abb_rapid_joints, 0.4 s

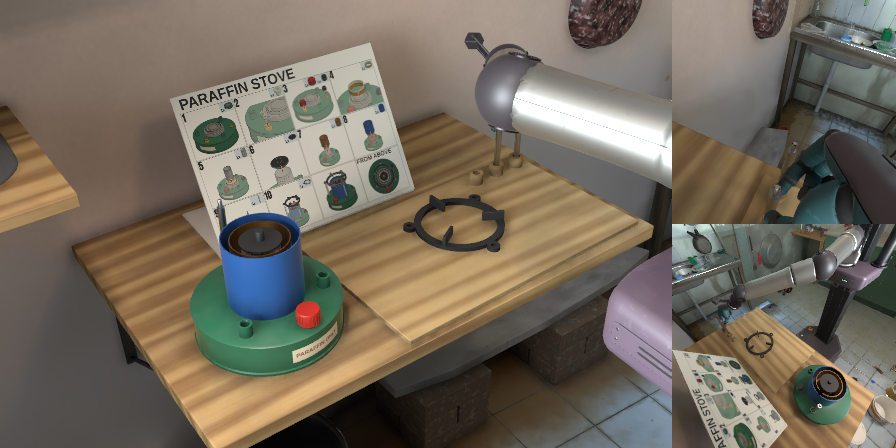R joints -13 91 -69 55 59 31 64, 772 -234 128, 42 5 -90, 12 -99 0, 7, tips 15 31 124, 16 62 125, 6 44 74, -10 40 66, -21 39 59. Torso joints 806. Base. Camera -318 747 868, 73 -40 -56, -51 -86 -4
MoveAbsJ [-13.5,90.7,-68.7,55.4,59.3,30.5,64.4], vmax, fine, tool0;
g_MoveTo 7.0;
Set_thumb [15.3,30.9,124.1];
Set_index [15.7,62.1,125.1];
Set_middle [6.3,43.6,73.8];
Set_ring [-9.7,40.0,65.5];
Set_little [-21.4,38.9,59.2];
Set_torso [806.5];
Set_base [0.0,0.0,0.0];

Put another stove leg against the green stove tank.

MoveAbsJ [-12.8,92.3,-69.2,53.1,58.9,30.7,66.4], vmax, fine, tool0;
g_MoveTo 0.1;
Set_thumb [14.9,36.2,124.3];
Set_index [15.4,57.7,125.2];
Set_middle [6.3,43.8,74.7];
Set_ring [-9.7,40.0,66.3];
Set_little [-21.3,39.1,59.9];
